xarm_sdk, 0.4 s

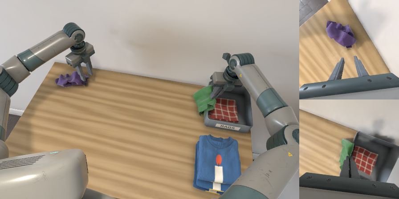R 748 -302 113, 9 16 -98, 31 -94 -12, 3. L 708 333 104, 0 0 -100, 92 -38 0, 40. Base. Camera 55 -149 961, 57 13 -81, 26 -97 2
right.set_servo_cartesian([748.3, -302.2, 113.0, -173.0, -7.6, 17.1])
right.set_gripper_position(21)
left.set_servo_cartesian([708.4, 332.6, 103.6, -179.9, 0.1, 67.6])
left.set_gripper_position(265)
base.move(0.0, 0.0, 0.0)

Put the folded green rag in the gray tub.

right.set_servo_cartesian([750.3, -344.5, 91.9, -166.5, -9.0, 16.7])
right.set_gripper_position(0)
left.set_servo_cartesian([708.3, 332.5, 103.7, -179.9, 0.1, 67.6])
